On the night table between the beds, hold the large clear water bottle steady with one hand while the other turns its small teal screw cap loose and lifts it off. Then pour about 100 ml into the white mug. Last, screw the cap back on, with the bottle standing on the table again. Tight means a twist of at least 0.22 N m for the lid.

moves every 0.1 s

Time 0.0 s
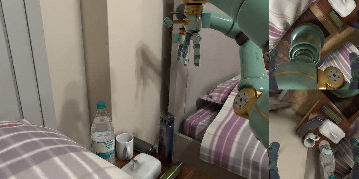C519 R544538445500600500505500400083t500451596i500549597e604517445 L532522371500600500495500600083t500550596i500451597e558511322

R501501499 L502501499
Rt500498499i500502499
Rt500491495i500509495
Rt500483489i500517489
Rt500481485i500520485
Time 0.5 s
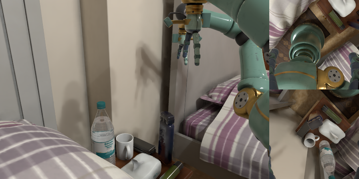C519 R544538445500600500505500400083t500438589i500560591e604517445 L532522372500600500495500600083t500550596i500451597e558511322

Rt500485488i500516487
hold
hold
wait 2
R502497499e496503507 L502499498
R503490499e492506518 L503491498500500501500e503490504
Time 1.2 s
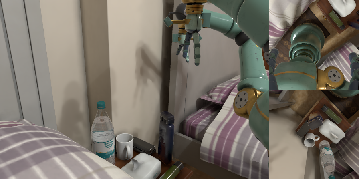C519 R544537445500600500505500400083t500427579i500572581e603517446 L532522371500600500495500600083t500550596i500451597e558510322

R503483499500500501500e490502521 L503483499e506482506
R503477499e489494515 L503477499e507479509
R502474499e489487508 L502475498e510478512
R501478499e492483504 L501478498e509479510
R500481499e496480501 L501481499e506480509
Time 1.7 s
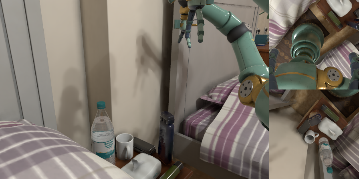C519 R545525445499600500505500400083t500427579i500573580e599514454 L533509372500600500495500600083t500550596i500451597e562499325

R500482499e497478500 L500484499e503482507
R500487499e498480501 L500489498e500483502
R499496499500500499500e498488501 L500496498e499491502
L500501498e499499504
Le500502505
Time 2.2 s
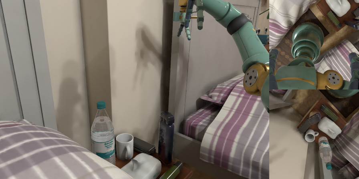C519 R544520445501600500505500400083t500427579i500573580e598507455 L532504371500600500495500600083t500550596i500451597e562492325

L503501499500500500500
hold
L502501498
hold
hold
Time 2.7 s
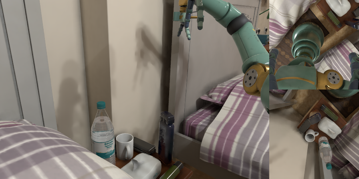C519 R544519445500600500505500400083t500427579i500573580e599507455 L532504371500600500495500600083t500550596i500451597e562492325

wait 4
R501502499500501501500
R498504499498502502500
R495507499496503504500e500502501
R492511500494505506500e502503502
R488514500492507508500e502506504
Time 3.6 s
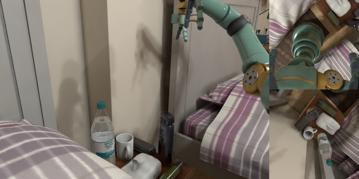C519 R541522445495600494500494400083t500427579i500573580e599509456 L532504371500600500495500600083t500550596i500451597e562492325

R485517498489509510500e502509506
R482519497487511511500e503511507
R478520497484513512500e502513507
R475521495481515513500e502516508
R473521493479516514500e502518509
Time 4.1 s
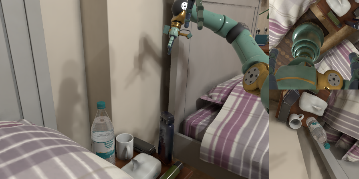C519 R529532443470591471482465408083t500427579i500573580e601517460 L532504371500600500495500600083t500550596i500451597e562492325

R472521491476517514500e500520509
R470520489473519513500e498523509
R468518487470520512500e496524508
R468516485468520511500
R469514484465519510500
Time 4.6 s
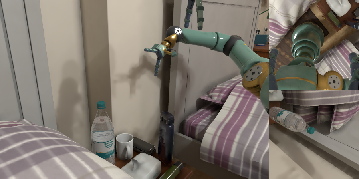C519 R511542437437557448468419450083t500427579i500573580e600529465 L532504371500600500495500600083t500550596i500451597e562492325

R470512483463519508500e489526506
R472511483463519506500e487527505
R475511483462519505500e485525503
R478511483462518504500e483522502
R481512484462517502500e481520500
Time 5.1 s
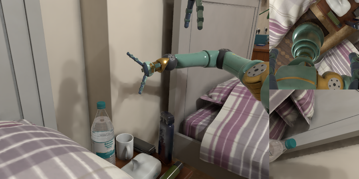C519 R495548428414511451473408528083t500427579i500573580e592543467 L532503371500600500495500600083t500550596i500451597e562492325

R485513484463517501500
R489514485465516501500
R493516487467515499500e479515496
R497516487469514499500e478507495
R501515488473514499500e479505494
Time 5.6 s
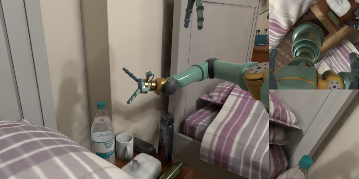C519 R489555420403487480490447584083t500427579i500573580e581552465 L532503371500600500495500600083t500550596i500451597e562492324

R504517490476514498500e480504494
R507518492478513498500e482503494
R508515493481512499500e483501494
R510513495485511500500e485500494
R511512496487511500500e485497494
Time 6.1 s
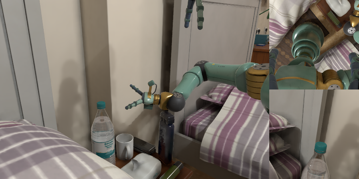C519 R492563416401487508510484598083t500427579i500573580e571553461 L532503371500600500495500600083t500550596i500451597e562492325

R511510498489510500500e487497494
R510508498492508500500e490496496
R509506499494506501500e492497496
R508504499496505501500e494497497
R506503500497504500500
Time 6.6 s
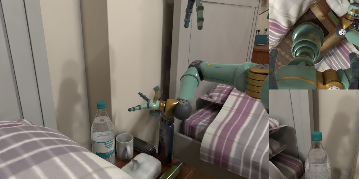C519 R497567416404489524524498597083t500427579i500573580e565552459 L532503371500600500495500600083t500550596i500451597e562492325

R504502500
hold
hold
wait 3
R502501498
hold
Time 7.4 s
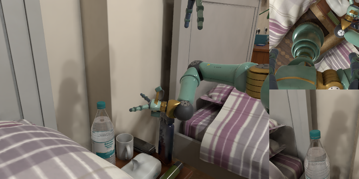C519 R498568416404490526526500597083t500427579i500573580e565553458 L532503371500600500495500600083t500550596i500451597e562492325

hold
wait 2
Re504507501
Re508515502
Re509518501
Re508517500
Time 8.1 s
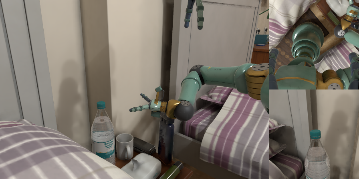C519 R498568416404490526526500597083t500427579i500573580e568560459 L532503371500600500495500600083t500550596i500451597e562492325

Re508516500
Re507515499
Re507516498
Re507517497
Re508519496
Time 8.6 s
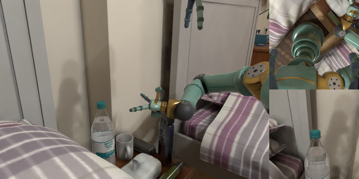C519 R498568416404490526526500597083t500427579i500573580e572568458 L532503371500600500495500600083t500550596i500451597e562492325

Re509521495
Re509522493
Re510525491
Re510527488
Re510529484
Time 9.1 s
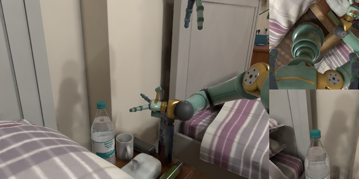C519 R498568416404490526526500597083t500427579i500573580e578582454 L532503371500600500495500600083t500550596i500451597e562492325

Re510531480
Re510532476
R501501500500501501500e508526477
Re503512487
R500500499500500500500
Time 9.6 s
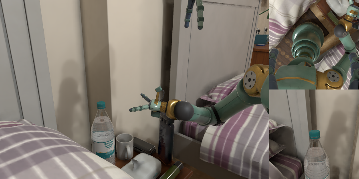C519 R498568416404489527527500596083t500427579i500573580e583596443 L532503371500600500495500600083t500550596i500451597e562492325

hold
R501501499
hold
R499507498500502500500
R495515497499505499500
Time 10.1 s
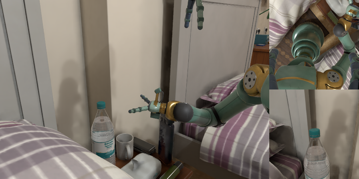C519 R497571416405491530530500595083t500427579i500573580e583598440 L532503371500600500495500600083t500550596i500451597e562492325

R490525496498509498500
R487534494498513497500
R485539493498514496500
R485540493498514496500
R485540494498514496500
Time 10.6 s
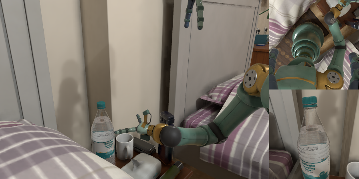C519 R489589414414498551551501586083t500427579i500573580e578606426 L532503371500600500495500600083t500550596i500451597e562492325

R484539495498514496500
R483539496498513497500
R483538498498513497500
R482533503498511497500
R480528509499507498500
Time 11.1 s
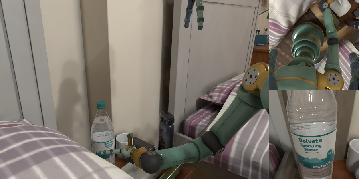C519 R479609414428505570570500572083t500427579i500573580e569607410 L532503371500600500495500600083t500550596i500451597e562492325

R483520512
R488511511500501499500
R493505507
R498502503
hold
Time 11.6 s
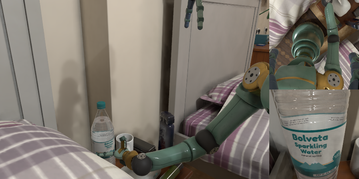C519 R475614418430505571571500570083t500427579i500573580e564605409 L532503371500600500495500600083t500550596i500451597e562492325

hold
R496502503
R492503508
R491504510
R491503509
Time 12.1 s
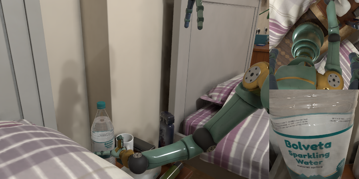C519 R471615422430505571571499570083t500427579i500573580e561603409 L532503371500600500495500600083t500550596i500451597e562492325

R493503507
R495502505
hold
hold
Rt500503503i500495504
Rt500505504
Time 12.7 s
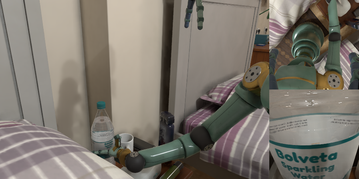C519 R469615424430505571571500570083t500428580i500571582e559602409 L532503371500600500495500600083t500550596i500451597e562492325

Ri500495504
Rt500504503i500495504
Rt500505505i500495504
Rt500505505
Ri500497502
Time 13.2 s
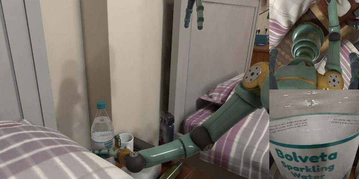C519 R469615424430505571571500570083t500437588i500561590e559602409 L532503371500600500495500600083t500550596i500451597e562492325

Rt500501501i500497502
Rt500503502i500494504
Rt500505503i500494504
Rt500505503i500494504
Rt500506504i500494504
Rt500505503i500493503
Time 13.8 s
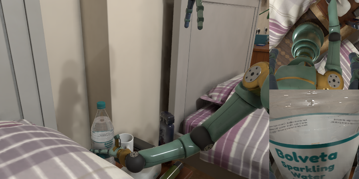C519 R469615424430505571571500570083t500442592i500554595e559602409 L532503371500600500495500600083t500550596i500451597e562492325

Rt500505503i500492502
Rt500505503i500492501
Ri500496500
Rt500504502i500500501
Rt500504501
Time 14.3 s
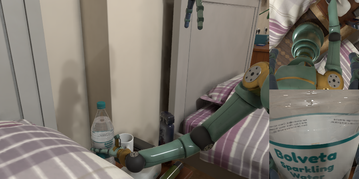C519 R469615424430505571571500570083t500449596i500548596e559602409 L532503371500600500495500600083t500550596i500451597e562492325

Rt500517504i500469502
Rt500534503i500442490
Rt500547496i500431471
Rt500547496i500433472
hold
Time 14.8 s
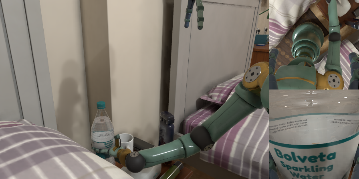C519 R469615424430505571571500571079t500455597i500545597e559602409 L532503371500600500495500600083t500550596i500451597e562492325

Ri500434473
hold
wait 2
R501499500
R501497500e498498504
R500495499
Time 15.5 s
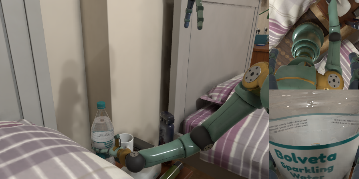C519 R469615424430506571571499570079t500454597i500545597e559602410 L532504371500600500495500600083t500550596i500451597e562492325

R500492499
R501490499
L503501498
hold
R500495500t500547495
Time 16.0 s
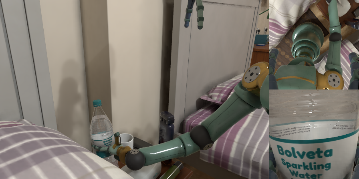C519 R469612424430505571571500570079t500455597i500545597e560602411 L532503371500600500495500600083t500550596i500451597e563492325

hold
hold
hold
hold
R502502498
